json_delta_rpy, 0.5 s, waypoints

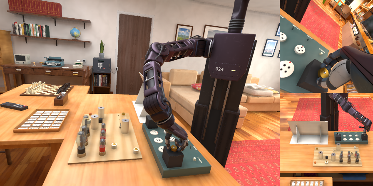R 495 -126 910, 0 0 -100, -52 85 1, 22, tips 13 18 105, 20 52 105, 5 54 105, -8 34 55, -18 33 50. Base. Camera 1006 -31 1259, -85 -44 -28, -48 87 8

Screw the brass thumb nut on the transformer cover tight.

{"arm": {"position": {"x": 0.5, "y": -0.9, "z": -0.6}, "rotation": {"roll": -0.1, "pitch": 0.0, "yaw": -43.6}, "grip": 0.01, "thumb": {"thumb_x": 2.0, "thumb_y": 23.9, "thumb_z": -6.9}, "index": {"index_x": -2.0, "index_y": -10.7, "index_z": -4.3}, "middle": {"middle_x": -0.6, "middle_y": -11.8, "middle_z": -5.3}, "ring": {"ring_x": 0.0, "ring_y": 0.0, "ring_z": -3.0}, "little": {"little_x": 1.1, "little_y": 0.0, "little_z": -2.5}}}
